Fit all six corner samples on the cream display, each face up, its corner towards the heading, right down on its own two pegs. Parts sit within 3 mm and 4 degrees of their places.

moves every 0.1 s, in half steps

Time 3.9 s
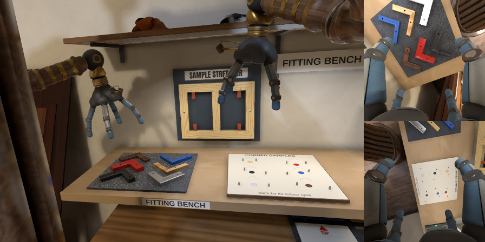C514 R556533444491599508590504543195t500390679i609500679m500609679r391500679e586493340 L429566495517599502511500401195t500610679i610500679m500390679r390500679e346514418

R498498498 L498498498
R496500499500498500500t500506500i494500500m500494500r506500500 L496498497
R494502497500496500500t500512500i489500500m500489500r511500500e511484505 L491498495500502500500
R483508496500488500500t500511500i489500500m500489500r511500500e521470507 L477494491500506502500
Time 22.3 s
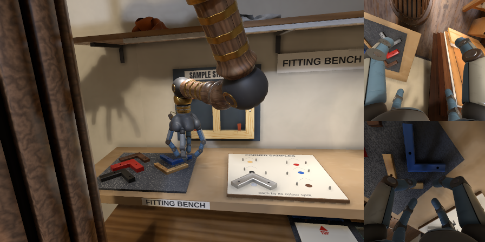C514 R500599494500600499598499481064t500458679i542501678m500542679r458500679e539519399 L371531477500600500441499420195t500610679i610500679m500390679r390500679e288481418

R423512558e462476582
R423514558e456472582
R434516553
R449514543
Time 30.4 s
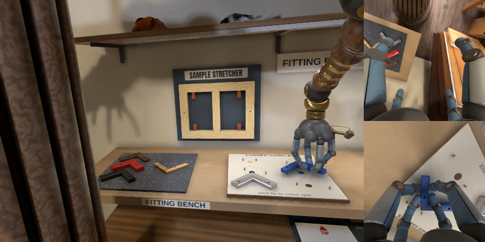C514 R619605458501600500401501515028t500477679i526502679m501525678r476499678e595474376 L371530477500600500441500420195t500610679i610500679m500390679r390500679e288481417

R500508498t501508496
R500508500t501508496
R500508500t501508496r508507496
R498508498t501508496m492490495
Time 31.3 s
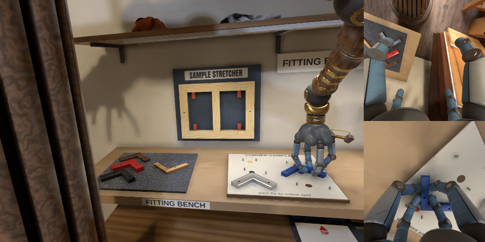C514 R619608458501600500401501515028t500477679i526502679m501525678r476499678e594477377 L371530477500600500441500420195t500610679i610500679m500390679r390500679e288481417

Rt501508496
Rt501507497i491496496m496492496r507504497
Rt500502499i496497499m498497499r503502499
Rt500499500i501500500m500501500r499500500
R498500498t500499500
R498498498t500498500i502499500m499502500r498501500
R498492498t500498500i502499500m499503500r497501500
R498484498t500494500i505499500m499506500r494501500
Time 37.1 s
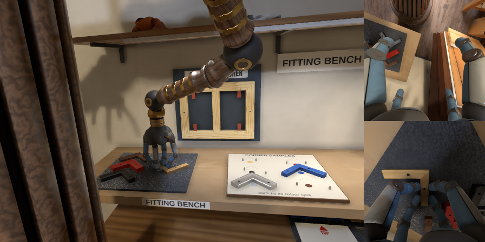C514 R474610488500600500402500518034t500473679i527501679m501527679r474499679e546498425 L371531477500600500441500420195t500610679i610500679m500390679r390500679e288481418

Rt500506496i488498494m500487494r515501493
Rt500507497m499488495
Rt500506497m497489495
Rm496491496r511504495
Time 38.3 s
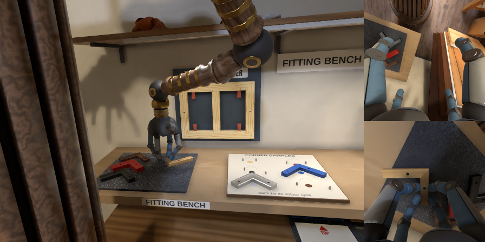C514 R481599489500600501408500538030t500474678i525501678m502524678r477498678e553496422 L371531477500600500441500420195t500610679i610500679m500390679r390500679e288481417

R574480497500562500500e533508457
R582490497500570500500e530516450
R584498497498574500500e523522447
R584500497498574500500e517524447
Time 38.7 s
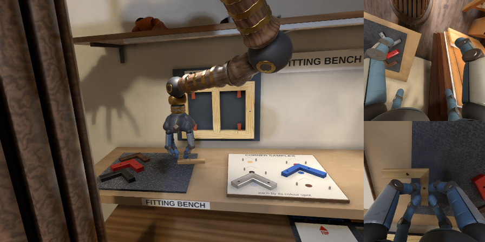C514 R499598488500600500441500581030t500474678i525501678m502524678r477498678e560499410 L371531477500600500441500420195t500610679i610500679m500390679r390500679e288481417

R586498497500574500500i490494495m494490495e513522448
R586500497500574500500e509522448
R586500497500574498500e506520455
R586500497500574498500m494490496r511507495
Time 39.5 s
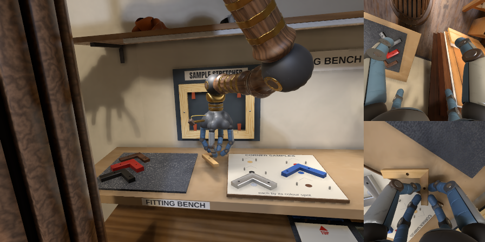C514 R537598488500600500549500587030t500474678i525501678m502524678r476498679e562509389 L371531477500600500441500420195t500610679i610500679m500390679r390500679e288481417

R584500497500572498500e492512483
R585502499500574500500e491510489
R587502499502574500500r512508494e493508493
R586506497500574498500e492506497
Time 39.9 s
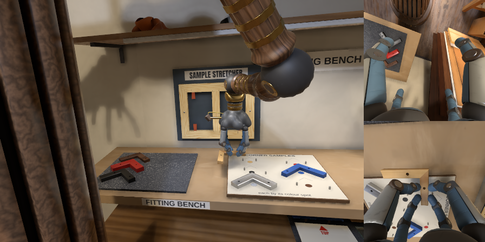C514 R556598489499600500588501547030t500474678i525501678m502524678r477498679e561512385 L371531477500600500441500420195t500610679i610500679m500390679r390500679e288481417

R584510497500574498500e492504503
R580512498502570498500e495502507
R576512496502564498500e497500510
R562512496500554498500e498498512
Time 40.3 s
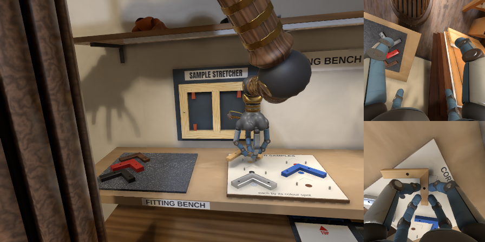C514 R573601488499600500600501496030t500474678i525501678m502524678r477498679e559512386 L371531477500600500441500420195t500610679i610500679m500390679r390500679e288481417

R544510498500540498500m492490495e500496514
R526506499502524498500
R512504498502510500500
R504502498
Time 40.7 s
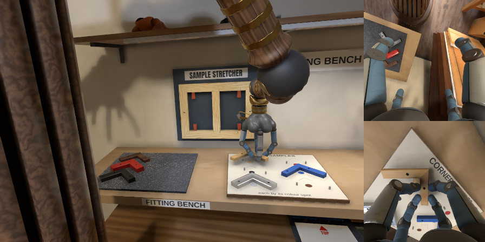C514 R578603488499600500598501480030t500474678i525501678m502524678r476498679e559512388 L371531477500600500441500420195t500610679i610500679m500390679r390500679e288481417

R502498498
R502498498500500498500
hold
hold
hold
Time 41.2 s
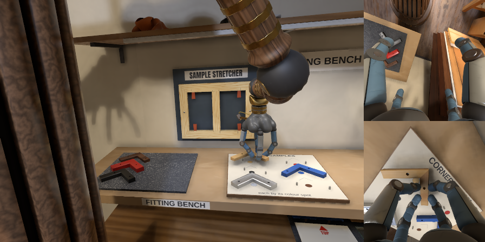C514 R578603488500600500598500480030t500474678i525501678m502524678r476498679e559512388 L371531477500600500441500420195t500610679i610500679m500390679r390500679e288481417

R501500496
R503502496
R503502496502502500500
R503502496
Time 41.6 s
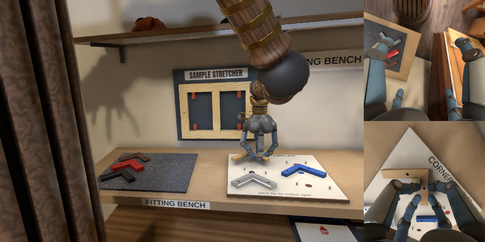C514 R579604488500600500598500479030t500474678i525501678m502524678r476498679e559512387 L371531477500600500441500420195t500610679i610500679m500390679r390500679e288481417

R501504496
R499508496
R500510498
R500508498
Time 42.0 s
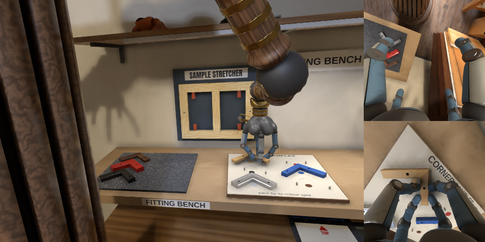C514 R579606488500600500598500479030t500474678i525501678m502524678r476498679e558513387 L371531477500600500441500420195t500610679i610500679m500390679r390500679e288481417

R500506498
R500508498
R500510498
R501508496
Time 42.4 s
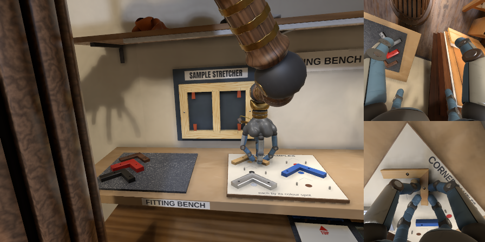C514 R579608488500600500598500479030t500474678i525501678m502524678r476498679e558513388 L371531477500600500441500420195t500610679i610500679m500390679r390500679e288481417

R499504496
hold
R500500498
hold
Rt500505498i493496497m496492496r509504496
Rt500502499i498498499m498497499r503502499
Rt500499500i501500500m500501500r499500500
R500498498t500499500i501500500
R500496498t500498500i502499500m499502500r498501500
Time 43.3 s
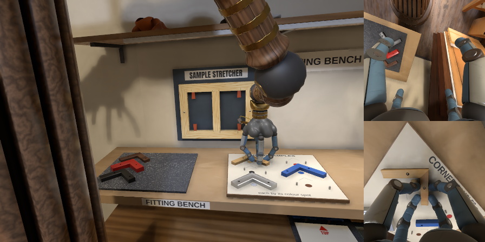C514 R579608488500600500598500479033t500472678i527502678m503526679r475497679e558513388 L371531477500600500441500420195t500610679i610500679m500390679r390500679e288481417

R502490498t500497500i502499500m499503500r497501500
R501484496t500494500i507499500m499508500r492501500
R499474496t500488500i513499500m498514500r484502499
R496468497t500486501i515499500m498515500r483502500
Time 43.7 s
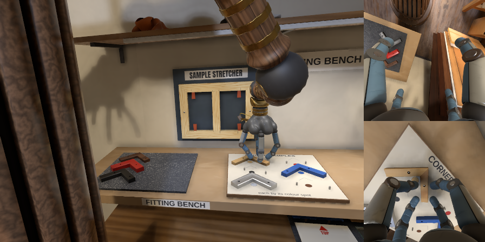C514 R579604488501600501598500479053t500463678i536500678m501536678r465499678e558513387 L371531477500600500441500420195t500610679i610500679m500390679r390500679e288481417

R485464496t500491500r488501500e508494497
R469466494t500497500
R444472491r499500500
R420482490
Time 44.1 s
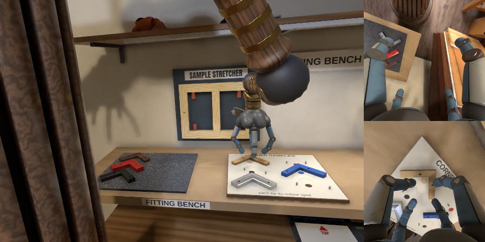C514 R569597487501600501598500479067t500457678i544500678m500544678r456500678e557515383 L371531477500600500441500420195t500610679i610500679m500390679r390500679e288481417

R401490486e466526488
R389496484e462528487
R383500483498498502500e454528490
R383500485e453526494
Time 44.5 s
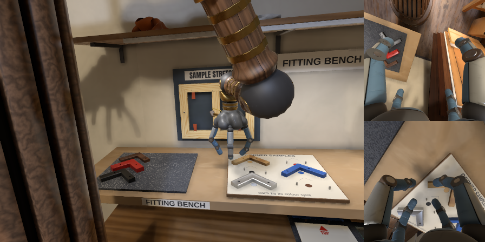C514 R545596484500600501598500480067t500457678i544500678m500544679r456500678e548521379 L371530477500600500441500420195t500610679i610500679m500390679r390500679e288481417

R383500485e453524494
R383500483e451524496
R383500485e451522498
R383500485e452518502
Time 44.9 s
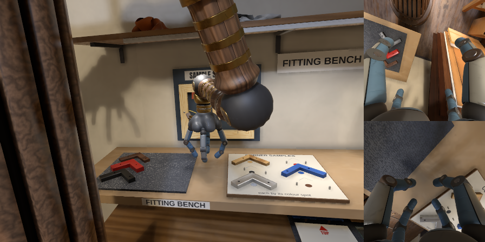C514 R519597481500600500598500480067t500457678i544500678m500544679r456500678e536527377 L371531477500600500441500420195t500610679i610500679m500390679r390500679e288481418

R383500483500498500500e454516504
R385500483e454514506
R385500483e457512510
R383500483e457508514
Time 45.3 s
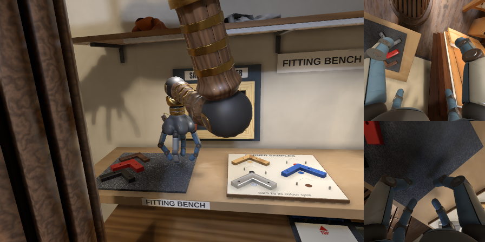C514 R493597478500600500598500481067t500457678i544500678m500544679r456500678e526530378 L371531477500600500441500420195t500610679i610500679m500390679r390500679e288481418

R383502483500498502500e460506515
R385506485e462504521
R385510485e467502526
R385514483e470498530
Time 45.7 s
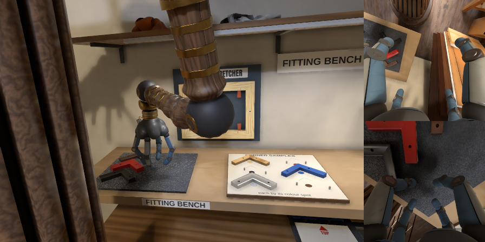C514 R466599474500600500598500481067t500457678i544500678m500544679r456500678e517531382 L371531477500600500441500420195t500610679i610500679m500390679r390500679e288481418

R389516484e472496536
R397518485e475494540
R416518487500498502500
R438514492
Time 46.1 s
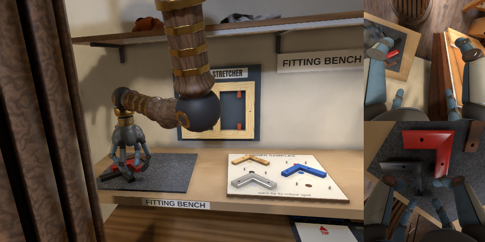C514 R445603472501600499598499482067t500457678i544500678m500544678r456500678e512530390 L371531477500600500441500420195t500610679i610500679m500390679r390500679e288481418

R467510494
R485506496
hold
R502500498
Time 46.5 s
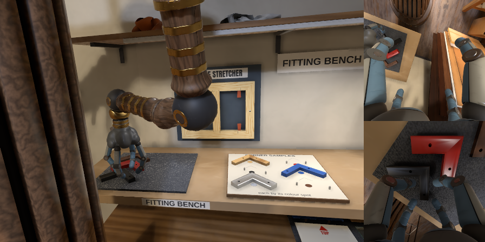C514 R442604471500600500598500482067t500457678i544500678m500544679r456500678e510530392 L371531477500600500441500420195t500610679i610500679m500390679r390500679e288481418

hold
hold
R501506496t500502500i498500500m500498500r502500500
R501512494t500504500i496500500m500496500r504500500
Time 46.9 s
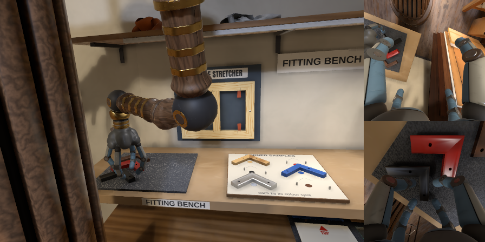C514 R442605471500600500598500482065t500458678i543500678m500543678r457500678e510530392 L371531477500600500441500420195t500610679i610500679m500390679r390500679e288481418

R503514494502500500500
R503514496t500504500i496500500m500496500r504500500
R502512498t500504500i496500500m500496500r504500500
R502508498t500504500i496500500m500496500r504500500
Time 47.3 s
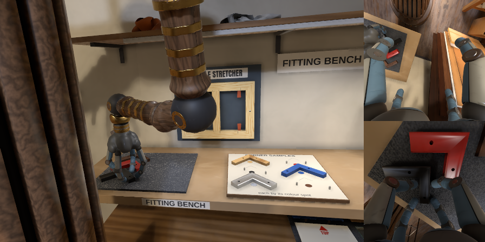C514 R442608471500600500598500482055t500463678i538500678m500538679r462500679e509530390 L371531477500600500441500420195t500610679i610500679m500390679r390500679e288481418

R502504498t500504500i496500500m500496500r504500500
R502502498t500504500i496500500m500496500r504500500
Rt500504500i496500500m500496500r504500500
Rt500504500i496500500m500496500r504500500
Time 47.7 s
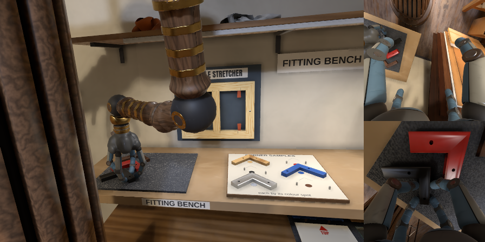C514 R442609471500600501598500482045t500468678i534500679m500533679r467500679e509531390 L371531477500600500441500420195t500610679i610500679m500390679r390500679e288481418

Rt500504500i496500500m500496500r504500500
Rt500499500i501500500m500495500r504500500
Rt500501500i499500500m500499500r501500500
Rt500504499i494500498m499495498r504501498
Rt500508497i489500496m499492496r508501496
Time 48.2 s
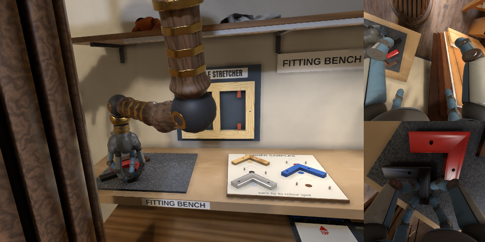C514 R442609471500600501598500482041t500470679i532501679m501531679r469499679e509531390 L371531477500600500441500420195t500610679i610500679m500390679r390500679e288481418

Rt500508496i488499495m499489495r511501495
Rm499489495
R501492496i490497496r509502496e505496509
R503482496m498491496
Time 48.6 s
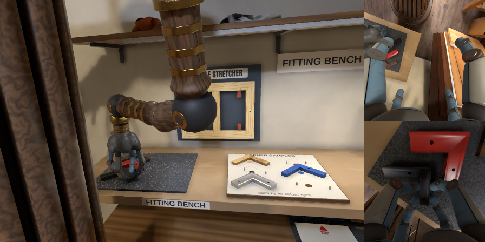C514 R442608471500600501598500482038t500471678i530502678m502529678r471498677e509530391 L371531477500600500441500420195t500610679i610500679m500390679r390500679e288481418

R508472497i491496496
R514466496m497491496r508503497
R534462496
R556464495
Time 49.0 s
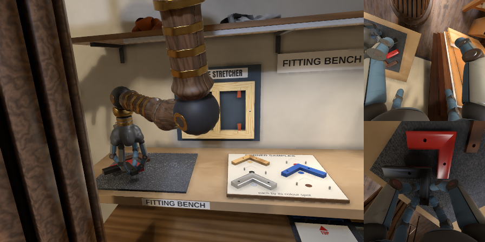C514 R447601471500600501598501482038t500471678i530502678m501529678r471498678e510531388 L371531477500600500441500420195t500610679i610500679m500390679r390500679e288481418

R582470494e487516443
R602478493i491495496r508504496e449522420
R608490490e425520421
R605500488e432510442
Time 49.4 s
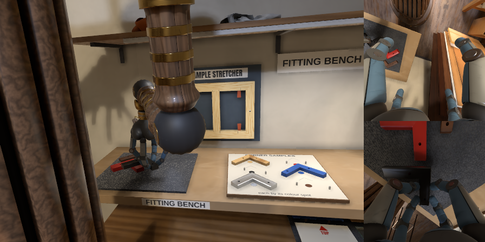C514 R469597470498600501598502482038t500471678i530501678m502529678r471498677e500535371 L371531477500600500441500420195t500610679i610500679m500390679r390500679e288481418

R609502488i491494496m496492496
R620500491499502496500
R622500490
R624500490
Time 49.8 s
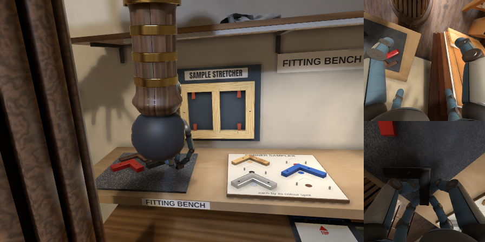C514 R494597468499600501598501481038t500471678i530501678m502529677r471498677e490536364 L371531477500600500441500420195t500610679i610500679m500390679r390500679e288481418

R624500490t500507497m495492497r508505497
R622500490
R620500491
R620498493
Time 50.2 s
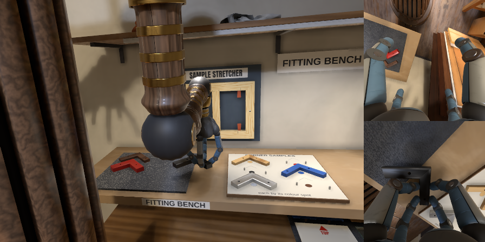C514 R521597467500600501598501481038t500471678i530501678m501529678r471499678e495536365 L371531477500600500441500420195t500610679i610500679m500390679r390500679e288481418

R620500493i491493496
R622502492
R622506490
R620508491
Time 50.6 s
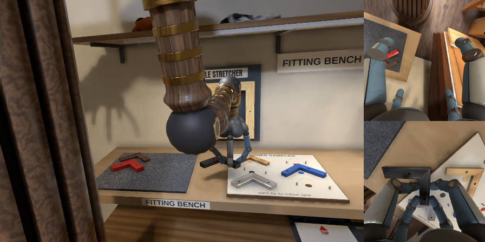C514 R547599466500600500598500481038t500471678i530501678m501529678r471499678e507535368 L371531477500600500441500420195t500610679i610500679m500390679r390500679e288481418

R616510491e574488513
R612512492m494492497r508506497
R595512490
R570510495500500500500
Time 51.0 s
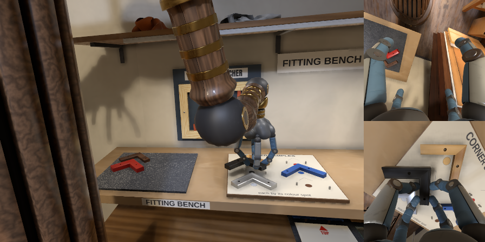C514 R570601465500600500598500481038t500471678i530501678m501529678r471499678e522532371 L371531477500600500441500420195t500610679i610500679m500390679r390500679e288481417

R544508496
R524504497
R508502497
Rm493492496r508506496
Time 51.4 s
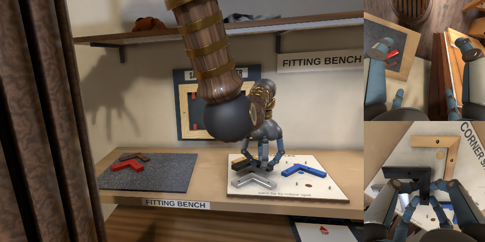C514 R574603464500600500598500481038t500471678i530501678m501529678r471499678e526531372 L371531477500600500441500420195t500610679i610500679m500390679r390500679e288481417

hold
hold
R502500498
R502502498
R500506498
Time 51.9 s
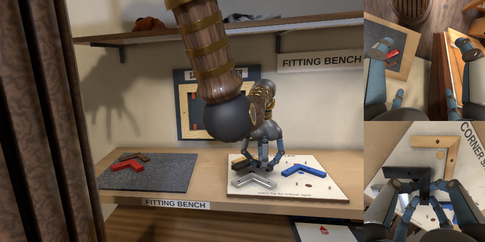C514 R574603464500600500598500481038t500471678i530501678m501529678r471499678e526531372 L371531477500600500441500420195t500610679i610500679m500390679r390500679e288481417

R500508498
R500510498
R502508498
R502508498
